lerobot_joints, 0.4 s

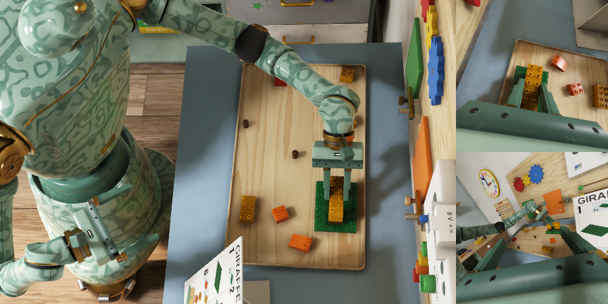R joints 18 31 20 142 -106 77 -38, 442 -178 979, 48 88 -7, 86 -48 -17, 110. L joints 76 21 -41 61 -134 87 -69, 727 135 790, 29 -56 -78, -90 -44 -1, 30. Torso joints 166. Base. Camera 1046 -554 2356, -33 37 -87, 84 53 -10
{"right_j1.pos": 17.7, "right_j2.pos": 30.5, "right_j3.pos": 19.7, "right_j4.pos": 142.1, "right_j5.pos": -106.1, "right_j6.pos": 77.5, "right_j7.pos": -38.3, "right_grip.pos": 100, "left_j1.pos": 76.3, "left_j2.pos": 21.0, "left_j3.pos": -40.6, "left_j4.pos": 60.7, "left_j5.pos": -134.1, "left_j6.pos": 87.5, "left_j7.pos": -69.1, "left_grip.pos": 28, "t1.pos": 165.7, "forward.pos": 0.0, "left.pos": 0.0, "turn_left.pos": 0.0}

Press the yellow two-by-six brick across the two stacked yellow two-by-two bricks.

{"right_j1.pos": 17.9, "right_j2.pos": 30.5, "right_j3.pos": 19.5, "right_j4.pos": 141.7, "right_j5.pos": -106.2, "right_j6.pos": 77.4, "right_j7.pos": -38.3, "right_grip.pos": 100, "left_j1.pos": 75.7, "left_j2.pos": 19.9, "left_j3.pos": -40.7, "left_j4.pos": 58.4, "left_j5.pos": -133.9, "left_j6.pos": 85.8, "left_j7.pos": -70.0, "left_grip.pos": 1, "t1.pos": 165.3, "forward.pos": 0.0, "left.pos": 0.0, "turn_left.pos": 0.0}
